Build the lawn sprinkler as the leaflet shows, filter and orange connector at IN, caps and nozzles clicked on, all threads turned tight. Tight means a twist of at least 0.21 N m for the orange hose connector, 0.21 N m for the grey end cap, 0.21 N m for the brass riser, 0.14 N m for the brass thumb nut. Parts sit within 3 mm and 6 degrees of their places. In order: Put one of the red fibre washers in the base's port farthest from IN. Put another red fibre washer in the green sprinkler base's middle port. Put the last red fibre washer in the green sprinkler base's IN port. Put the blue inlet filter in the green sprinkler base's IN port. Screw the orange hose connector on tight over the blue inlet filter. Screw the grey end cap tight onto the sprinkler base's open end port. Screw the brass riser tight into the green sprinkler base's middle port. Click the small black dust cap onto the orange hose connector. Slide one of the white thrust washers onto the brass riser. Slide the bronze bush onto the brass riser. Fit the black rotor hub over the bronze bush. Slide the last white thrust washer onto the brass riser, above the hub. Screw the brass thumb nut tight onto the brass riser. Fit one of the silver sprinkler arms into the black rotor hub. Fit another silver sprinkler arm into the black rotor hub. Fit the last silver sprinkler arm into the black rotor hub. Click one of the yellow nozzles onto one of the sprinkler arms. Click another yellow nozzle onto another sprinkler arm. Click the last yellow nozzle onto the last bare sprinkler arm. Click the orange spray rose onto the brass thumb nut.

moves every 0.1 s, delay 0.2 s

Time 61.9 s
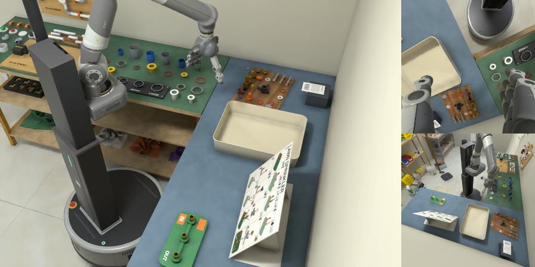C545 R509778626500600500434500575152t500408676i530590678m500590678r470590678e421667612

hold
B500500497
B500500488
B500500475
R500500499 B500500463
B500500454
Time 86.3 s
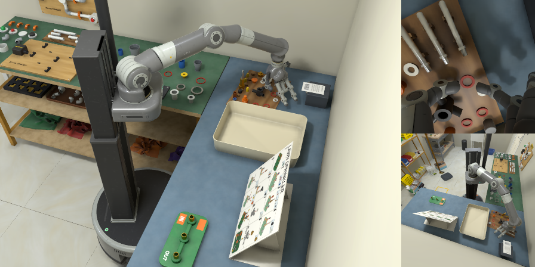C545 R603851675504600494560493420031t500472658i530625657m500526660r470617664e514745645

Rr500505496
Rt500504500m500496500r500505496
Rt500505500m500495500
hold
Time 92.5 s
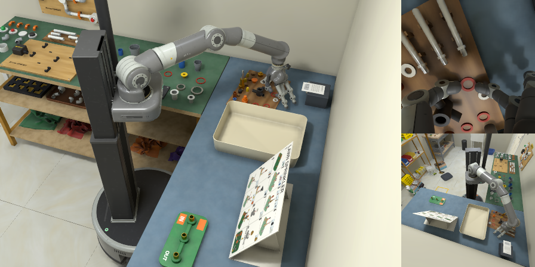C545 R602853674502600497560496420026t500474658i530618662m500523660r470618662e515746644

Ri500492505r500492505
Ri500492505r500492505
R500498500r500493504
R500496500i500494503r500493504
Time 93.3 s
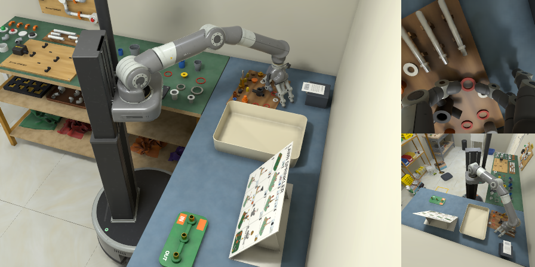C545 R602851674502600497560496420026t500474658i530602673m500523660r470601673e515745644

R500495500
hold
hold
hold
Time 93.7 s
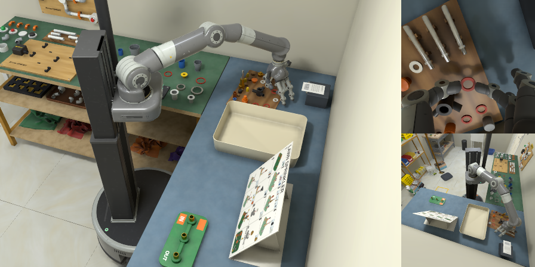C545 R602847674502600497560496420026t500474658i530601673m500523660r470600674e515742644

R499490497
R497478493
R491465483500499500500
R485459471
R480461459500499500500
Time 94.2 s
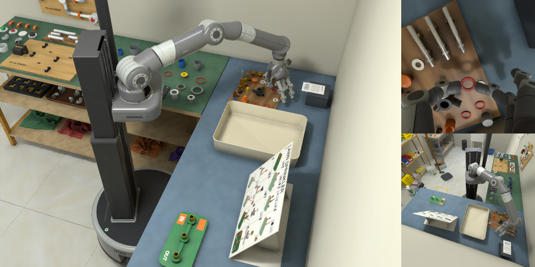C545 R602843673503600497560496420026t500474658i530600673m500523660r470600674e514737643

R476468451500499501500
R473474447500499501500
R473478447
R472482445499499501500
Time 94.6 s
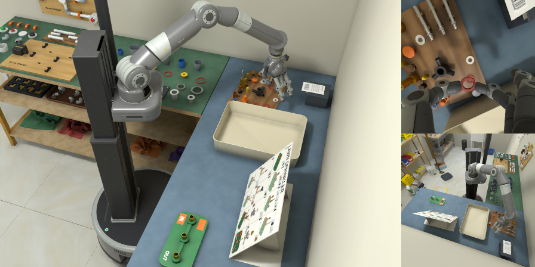C545 R593827657503600498561496421026t500474658i530600673m500523660r470600674e506712637

R472485444
R472488444499499501500
R473489444
R472490443500499501500
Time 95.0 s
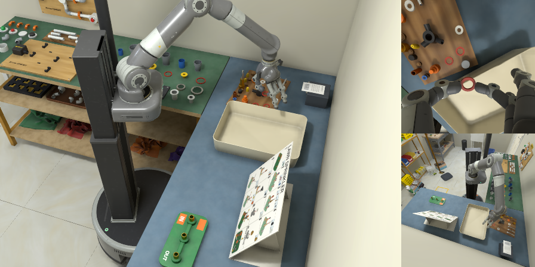C545 R581819633503600498562496422026t500474658i530600673m500523660r470600674e498693626

R472492443500499501500
R472493443500499501500
R472494444499499501500
R472496443499499501500
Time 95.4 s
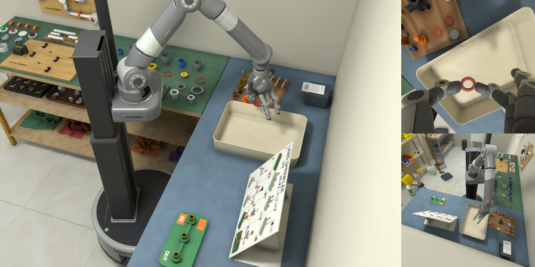C545 R568814608503600498564497423026t500474658i530600673m500523660r470600674e490682614

R472497443500499500500
R472497443500499500500
R472497443
R472498444499499501500
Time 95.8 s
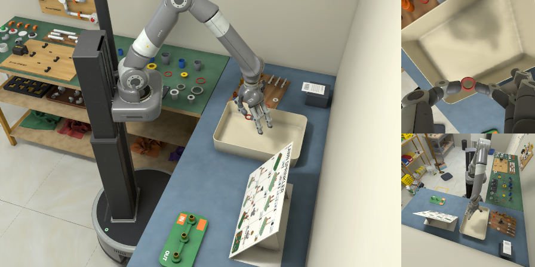C545 R556812583503600498565497424026t500474658i530600673m500523660r470600674e484675602

R472499444
R472500443500499500500
R472501443500499500500
R472502444
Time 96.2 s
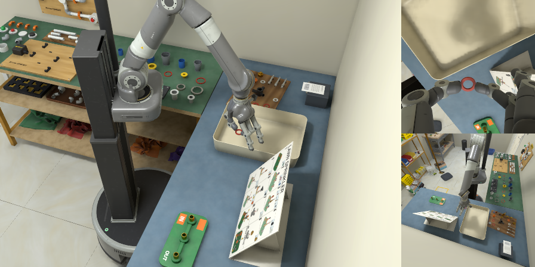C545 R543811558503600498566496425026t500474658i530600673m500523660r470600674e479672591

R472503444500499501500
R472503443
R472503443499499500500
R472503444
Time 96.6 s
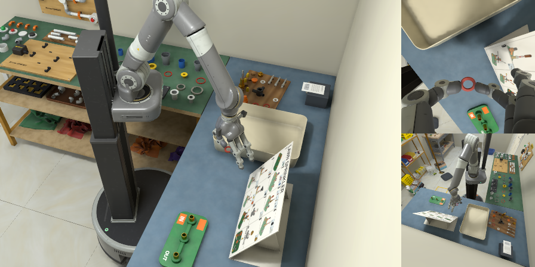C545 R530812533503600499568497427026t500474658i530600673m500523660r470600674e477672580

R471505444499499500500
R472506443500499500500
R472507443500499500500
R472507444
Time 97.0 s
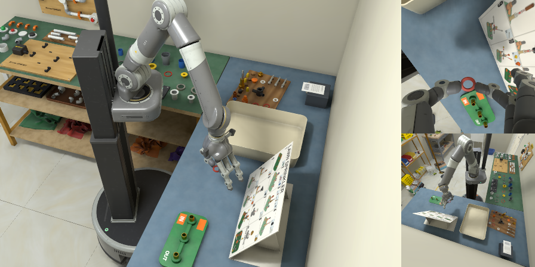C545 R517814508503600498569497428026t500474658i530600673m500523660r470600674e476675568

R472508445499499500500
R473510445
R473511444499499500500
R472512444
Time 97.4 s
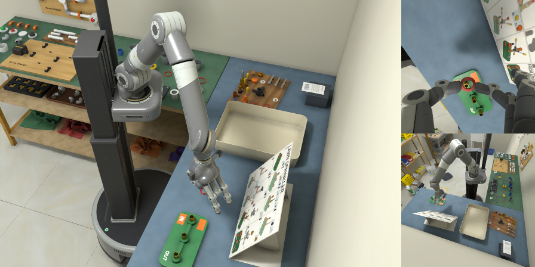C545 R504817483503600499570497429026t500474658i530600673m500523660r470600674e476682552

R472514445499499500500
R473517446
R474520447499499499500
R476526451499499499500
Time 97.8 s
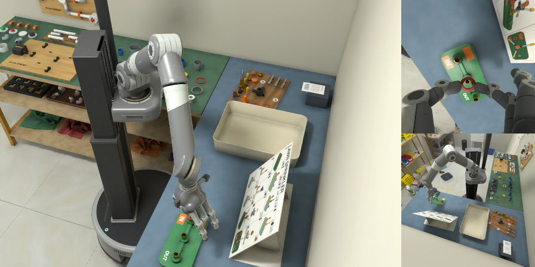C545 R492823458503600499571497430026t500474658i530600673m500523660r470600674e473693535

R479529457499499500500
R487527472499499500500
R495520488
R499509497
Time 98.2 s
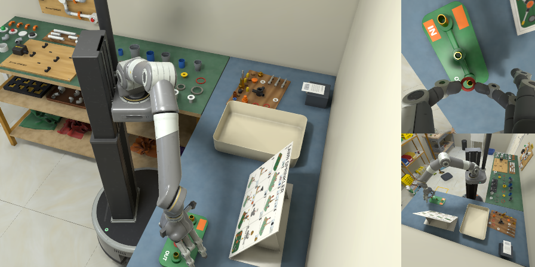C545 R481834437503600499572498431026t500474658i530600673m500523660r470600674e468709518

R500502500
hold
hold
hold
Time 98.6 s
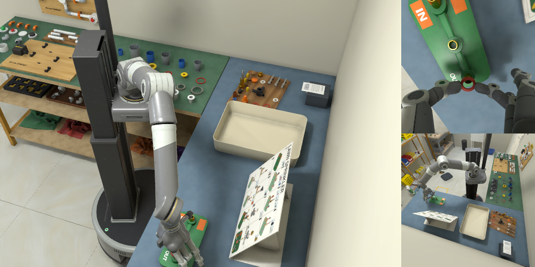C545 R479839433503600499573497431026t500474658i530600673m500523660r470600674e467714515

hold
R500504500
R501508500
R501511500
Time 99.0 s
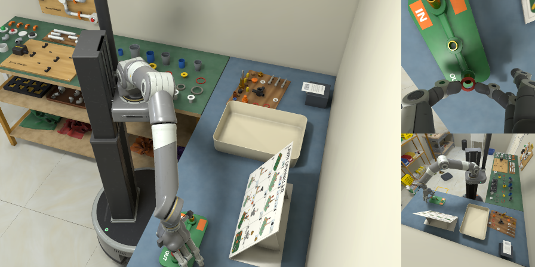C545 R479839434503600498573497431026t500474658i530600673m500523660r470600674e467714515

R500512500
R500513500
R500512500
R500508500
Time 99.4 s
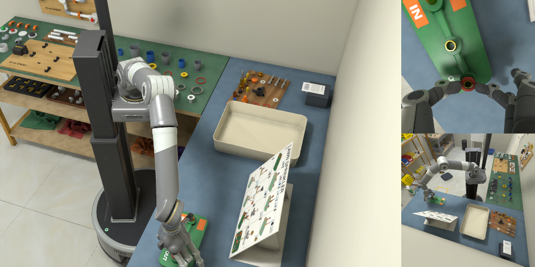C545 R479844434503600499573497431026t500474658i530600673m500523660r470600674e468716514

hold
hold
Rm500496499
Rt500501500m500499500
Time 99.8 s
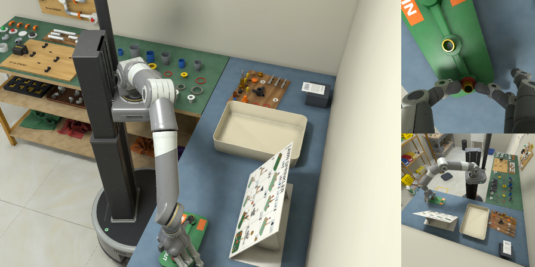C545 R479847433503600498573497431026t500474658i530600673m500523660r470600674e468719513

Rt500499500m500501500
Rt500497500m500502500
Rt500496500m500504500
Rt500497500i500508496r500508496
Ri500515491r500515491
Ri500516490r500516490
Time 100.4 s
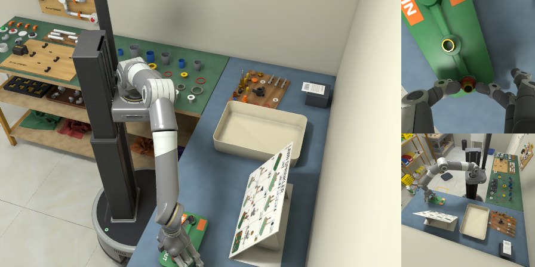C545 R479847433503600498573497431029t500472658i530600673m500525660r470600674e468719513

Ri500515489r500514490
Ri500511491r500511491
R500499501
R501492503499499500500i500504496r500505496
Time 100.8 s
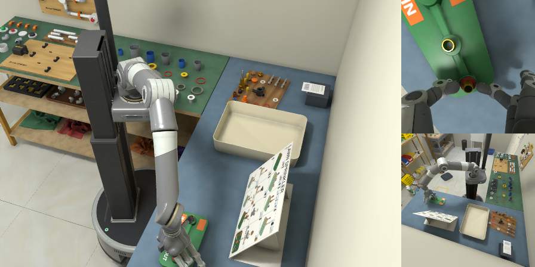C545 R479847433503600498573497431033t500471658i530617664m500527661r470616664e468719513

R504484508499497500500i500502498e504485510
R510476524500495499500e506472519
R517471540500494499500e507460528
R521472549500492500500e507457534
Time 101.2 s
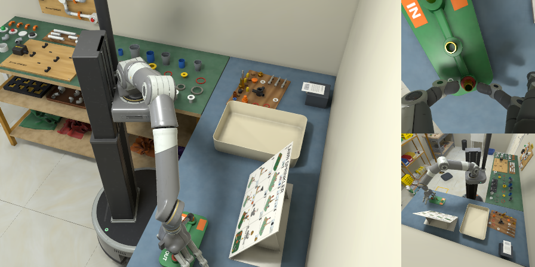C545 R480844435503600498574496433033t500471658i530624657m500527661r470624657e469715515

R522477554500492501500
R523482556500492500500
R524484557500492500500i500501500
R524486557500492500500
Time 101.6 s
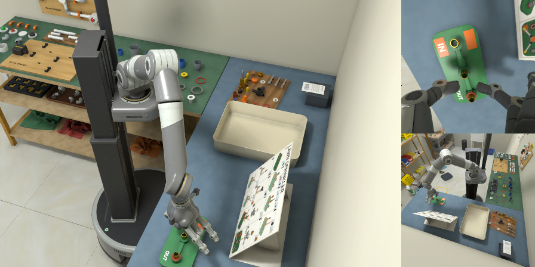C545 R489832455505600497581495441033t500471658i530624657m500527661r470624657e472697529

R525488557501491500500
R525490557501492500500
R524491557500492500500
R524491558500492500500
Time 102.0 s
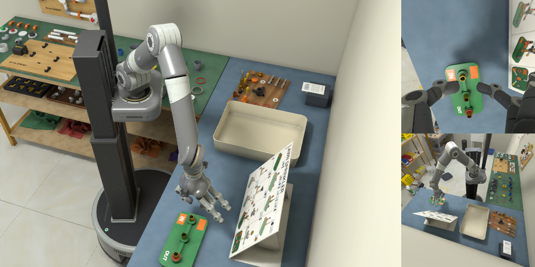C545 R500826480506600497588493452033t500471658i530625657m500527661r470624657e473684545

R524492558500492500500
R525493558500492500500
R525494558500492500500
R524494558500491500500
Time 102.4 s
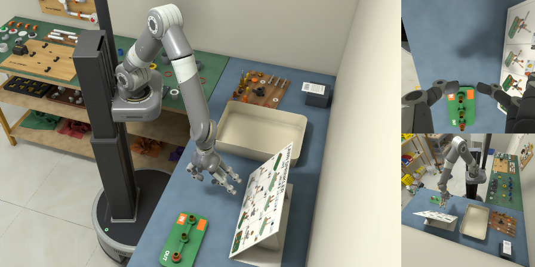C545 R511822506506600496593493464033t500471658i530625657m500527661r470624657e473676560

R524495557500492500500
R525496557500492500500
R525496558500492500500
R524497558500492500500
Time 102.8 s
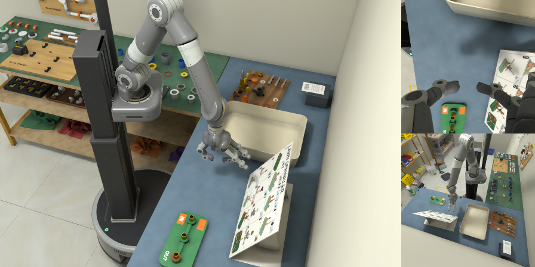C545 R522820531507600496597492476033t500471658i530625657m500527661r470624657e473672574

R524498558500492499500
R525498558500491499500
R525499557500491500500
R524500557499492500500
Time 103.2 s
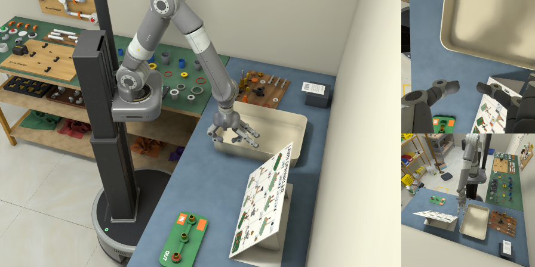C545 R533818557508600496599492488033t500471658i530625657m500527661r470624657e474670585

R524501558499492499500
R525501558500492499500
R524502558500492500500
R525503557500492500500
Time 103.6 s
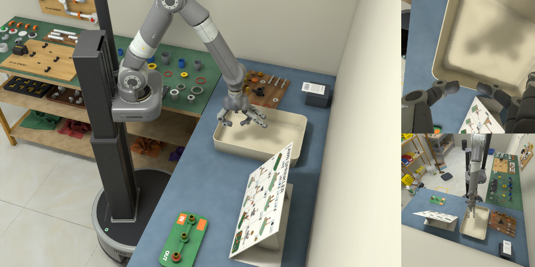C545 R544818582509600495600491501033t500471658i530625657m500527661r470624657e478672596

R525505558499492499500
R524506558499492499500
R524507557500492499500
R524510556500492499500
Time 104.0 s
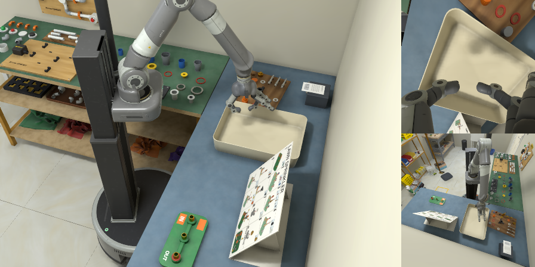C545 R556820608509599495599492513033t500471658i530625657m500527661r470624657e485677607

R524512556499491499500
R524516556499491499500
R522522553500492499500
R518533542500493499500
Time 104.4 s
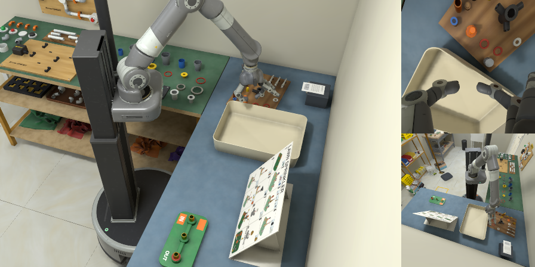C545 R567824633510599495596492526033t500471658i530625657m500527661r470624657e492685619

R513541529500493499500
R507536515
R502525504
R500512498
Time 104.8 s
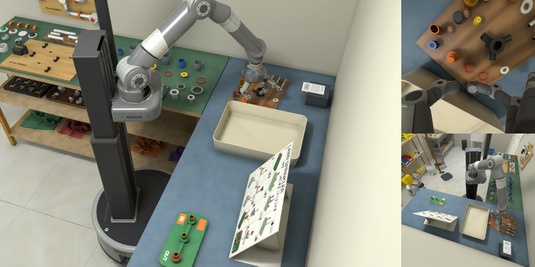C545 R575838652510599495593492537033t500471658i530625657m500527661r470624657e502700630

hold
hold
hold
hold
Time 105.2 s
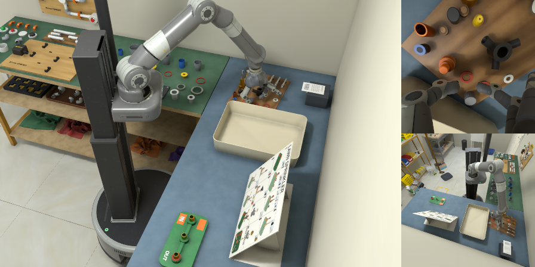C545 R575845653511599495592491538033t500471658i530625657m500527661r470624657e505704632

R500506499
R500513499
R500517499
R501517500
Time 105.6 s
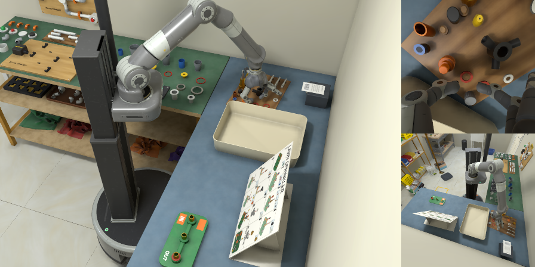C545 R575845653512599496592491538033t500471658i530625657m500527661r470624657e505705632

R500512500
hold
R500501500
Rt500504500m500495500
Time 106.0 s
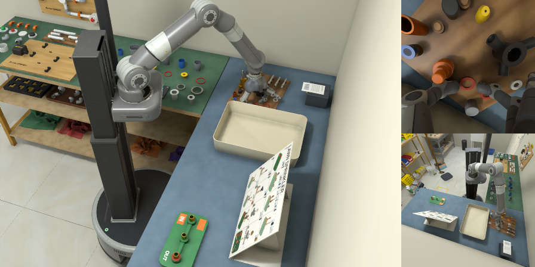C545 R576852653511599495592491537033t500471658i530625657m500527661r470624657e507709633

R500500500499499500500t500505500
Rm500494500
R500500500500500500500t500504500m500494500
R500500499t500499499m500498498
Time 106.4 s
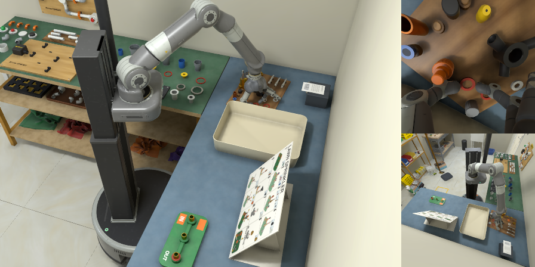C545 R576853653511599495592491538028t500473658i530625657m500524661r470624657e507709633

Rt500500499i500497503m500495497r500498502
Rt500501498i500493506m500494496r500493506
R500499500t500503499i500493506r500492507
R500497500i500492506r500491507
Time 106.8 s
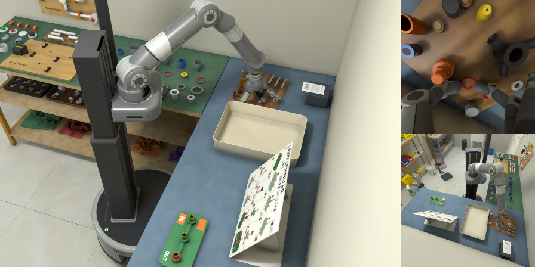C545 R576853653511599495592491538026t500473658i530624657m500523660r470624658e507709633

R500493500i500492506m500495498r500493505
R500490500i500492506r500495504
R500486500i500492505r500494504
R500485500i500493504r500494504
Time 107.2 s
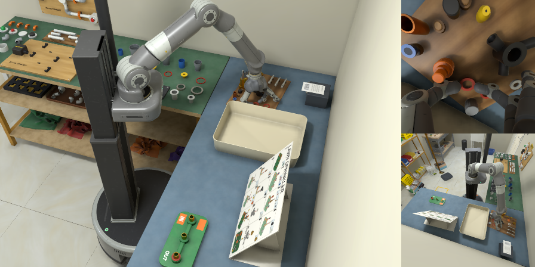C545 R576851653511599495592491538026t500473658i530615665m500522660r470614666e507708633

R500490500t500504498i500495503r500497502
R500496500i500494503r500497502
Ri500494503
hold
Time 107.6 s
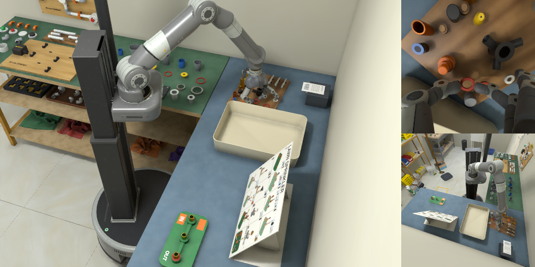C545 R576846653512599495592491538026t500473658i530606670m500522660r470608670e505705632

R500498500
R500490500
R499479498
R495467489
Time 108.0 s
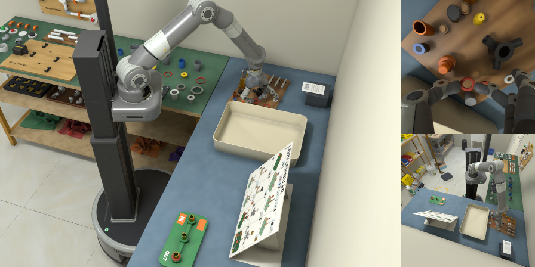C545 R576845653511599495592491538026t500473658i530601673m500522660r470607671e505705632

R491459478
R485464464
R479475452e479469475
R477483446
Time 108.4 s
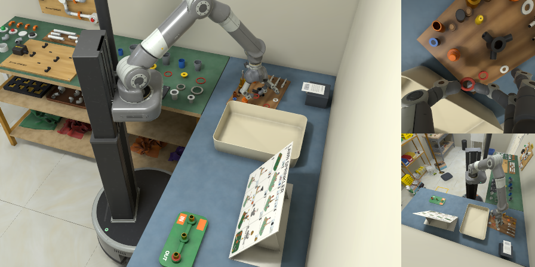C545 R574832648512599495592491538026t500473658i530601673m500522660r470606671e499695627

R476487446
R476490444
R476491444
R476493444500502501500
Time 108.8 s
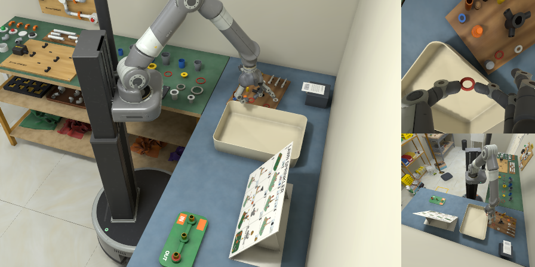C545 R564823626512599495592491538026t500473658i530601673m500522660r470606671e490682615

R476494445500504501500
R476495445500506501500
R476496444499507501500
R476497444500508501500
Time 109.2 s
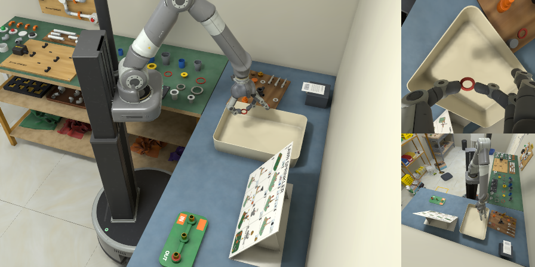C545 R553820602512599496593491536026t500473658i530601673m500522660r470606671e482675602

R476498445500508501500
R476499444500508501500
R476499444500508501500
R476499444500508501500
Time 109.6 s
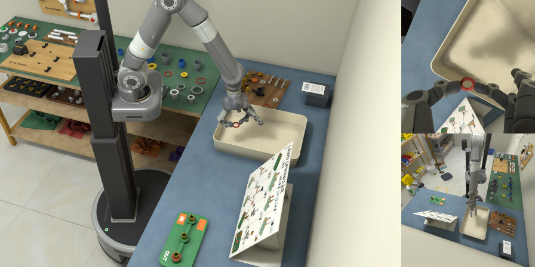C545 R541818577510599495596491525026t500473658i530601673m500522660r470606671e476671592

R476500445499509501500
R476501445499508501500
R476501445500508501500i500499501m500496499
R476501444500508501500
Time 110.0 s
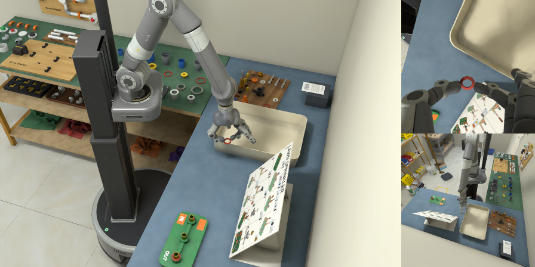C545 R530818552509599494599492512022t500475657i530601673m500520659r470606671e472670582

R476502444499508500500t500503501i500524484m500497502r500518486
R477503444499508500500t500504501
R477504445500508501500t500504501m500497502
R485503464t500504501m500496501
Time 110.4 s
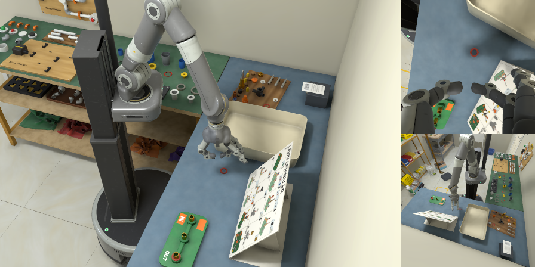C545 R520819528507599493600493500016t500477657i530604672m500516658r470609669e470671572

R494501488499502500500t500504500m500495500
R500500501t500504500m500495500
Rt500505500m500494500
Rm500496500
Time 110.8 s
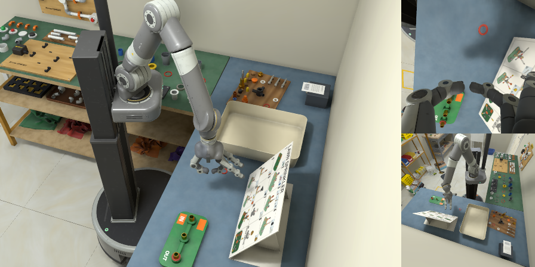C545 R513820512506600493599493492007t500482658i530623658m500512661r470624658e470673564

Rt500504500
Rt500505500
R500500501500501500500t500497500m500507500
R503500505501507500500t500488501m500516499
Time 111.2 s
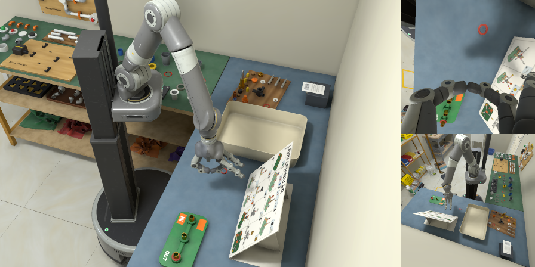C545 R513820512506600492599493492000t500486658i530623658m500507661r470624657e470673565

R506502511501515500500t500483500m500518499
R511510521502527501500t500486501
R515519529502537501500t500492500
R517524531502542502500
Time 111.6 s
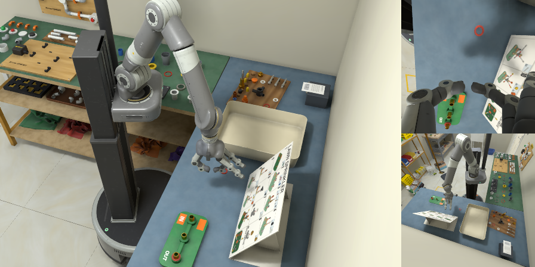C545 R514820515505600492598493481017t500479659i530623658m500519660r470624657e472673566

R517526531502543502500t500499499
R516527530500543502500
R516528529499544502500
R515529528499543501500
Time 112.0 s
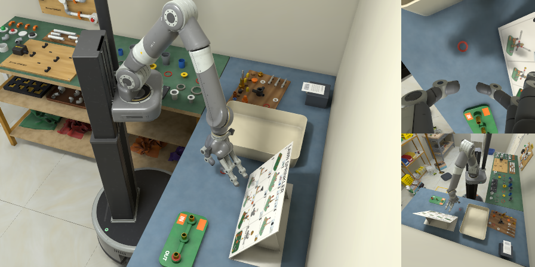C545 R522832529498600495563498422032t500471658i530623658m500526660r470624657e491682578

R513528525499539501500
R508522517499529501500
R504515509499518501500
R502506503500508500500
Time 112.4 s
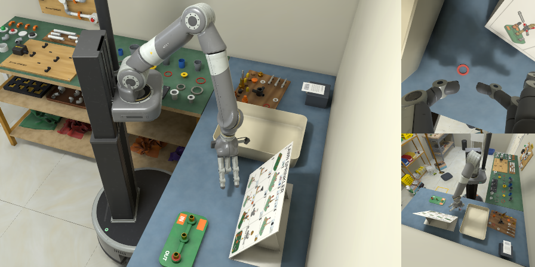C545 R528843540493600496511497401032t500471658i530623658m500527660r470624657e503691586

R500501500
hold
hold
R500507500
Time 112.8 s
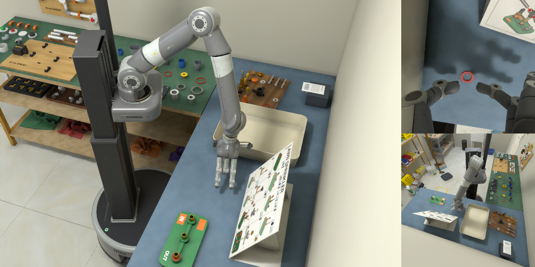C545 R529847542491600497494497400032t500471658i530623658m500527660r470624657e506695589

R500514500
R500517500
R500516500
R500511500
